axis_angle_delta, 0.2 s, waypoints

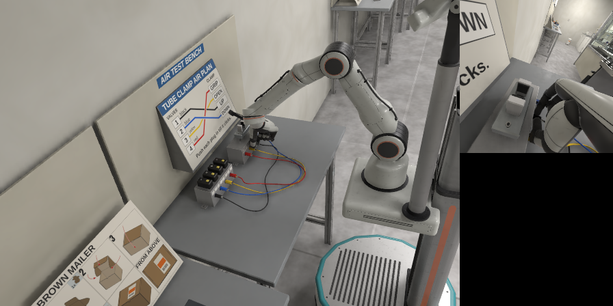R 642 -126 40, 26 2 -97, -18 -98 -7, 0, tips 21 53 154, 26 81 158, 10 64 89, -14 61 79, -31 59 72. Base. Camera 26 1228 1122, 39 -70 -60, -91 -40 -13

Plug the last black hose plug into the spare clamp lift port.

rotation: -0.44 0.29 0.85 0.5; gripper: 0.2; thumb: 0.0 -0.2 0.0; index: 0.0 0.3 0.0; middle: 0.0 0.0 0.0; ring: 0.0 0.0 0.0; little: 0.1 0.0 0.0
base: 0.1 -0.1 0.0
